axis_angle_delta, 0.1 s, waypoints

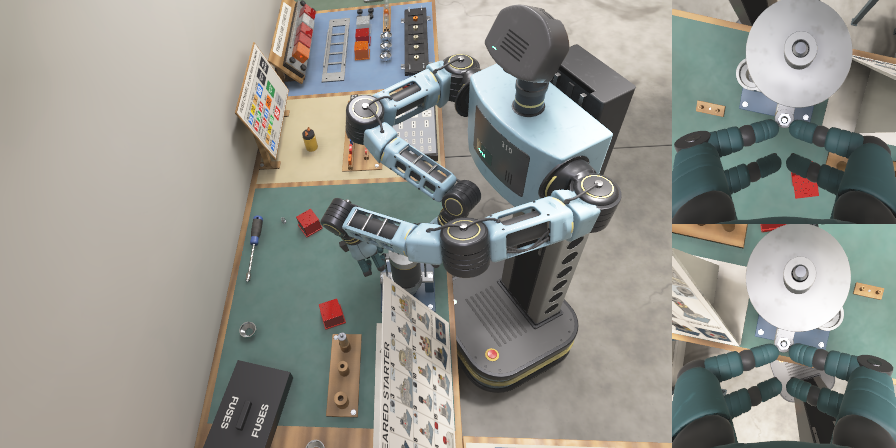R 324 42 954, 30 -9 -95, -30 -95 0, 8, tips 19 -12 109, 19 12 109, -19 10 108, -19 -10 108. L 450 -21 953, -29 9 -95, 31 95 -1, 8, tips 19 12 109, 19 -12 109, -19 -10 108, -19 10 108. Base. Camera 696 677 2124, -14 -59 -80, -89 42 -16

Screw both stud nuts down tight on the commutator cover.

right position: 0.1 0.0 0.0; rotation: -0.10 0.27 -0.96 0.6; gripper: 0.8; thumb: 0.0 0.0 0.0; index: 0.0 0.0 0.0; middle: 0.0 0.1 0.1; ring: 0.0 -0.2 0.1
left position: 0.0 0.0 0.0; rotation: -0.18 0.04 -0.98 0.1; gripper: 0.8; thumb: 0.0 0.0 0.0; index: 0.0 0.1 0.0; middle: 0.0 -0.1 0.1; ring: 0.0 0.1 0.1
base: 0.0 0.0 0.0
